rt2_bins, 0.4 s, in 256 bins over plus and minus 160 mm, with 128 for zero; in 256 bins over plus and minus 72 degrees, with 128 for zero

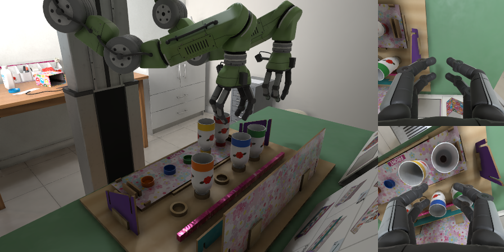R 448 104 987, 0 0 -100, 38 93 0, 49, tips 19 -33 147, 18 32 147, -18 33 146, -18 -32 147. L 466 340 999, 0 0 -100, 0 100 0, 19, tips 18 18 146, 18 -17 146, -18 -18 146, -18 17 146. Base. Camera 841 -478 1257, -64 66 -40, 72 70 -1

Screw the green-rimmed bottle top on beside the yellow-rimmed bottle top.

0 159 149 127 128 128 202 155 128 128 128 128 128 128 128 128 128 128 128 128 128 128 128 128 128 128 216 128 128 128 128 128 128 128 128 128 128 128 128 128 128 128
